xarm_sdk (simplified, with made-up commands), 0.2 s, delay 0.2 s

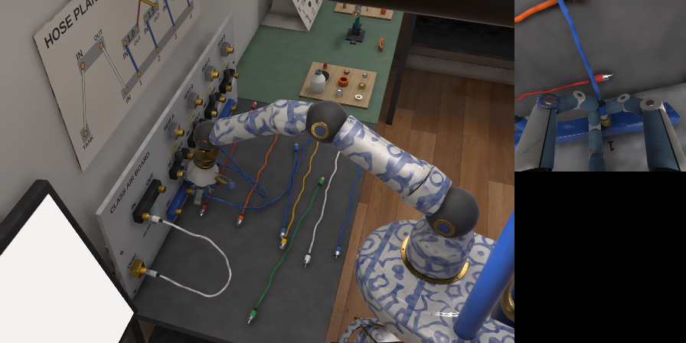R 713 78 862, 18 4 -98, 49 86 13, 8, tips 0 -11 130, 7 12 131, -9 -4 129. Base. Camera 30 852 2029, 37 -58 -72, -85 -52 -1
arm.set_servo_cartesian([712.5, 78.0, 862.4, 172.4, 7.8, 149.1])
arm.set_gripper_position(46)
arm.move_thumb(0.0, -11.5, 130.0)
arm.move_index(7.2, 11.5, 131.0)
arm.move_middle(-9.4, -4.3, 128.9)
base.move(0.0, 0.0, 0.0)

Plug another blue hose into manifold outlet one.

arm.set_servo_cartesian([710.9, 77.1, 862.3, 172.6, 7.7, 149.1])
arm.set_gripper_position(63)
arm.move_thumb(0.0, -14.5, 129.6)
arm.move_index(9.5, 12.3, 130.5)
arm.move_middle(-10.8, -3.4, 129.0)
base.move(0.1, -0.1, 0.0)
